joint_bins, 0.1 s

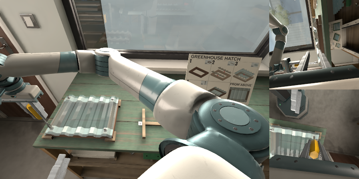R joints 82 11 -77 83 80 -100 116, 637 15 168, 0 0 -100, 72 70 0, 28. L joints -12 32 -34 127 -137 7 -114, 440 30 68, 67 -74 1, 0 -1 -100, 40. Torso joints 712. Base. Head -45 44. Camera 112 -57 641, 51 -51 -70, -71 -71 0

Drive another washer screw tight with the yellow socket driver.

130 128 127 128 131 129 125 0 128 128 128 128 128 128 128 80 128 128 128 128 128 128
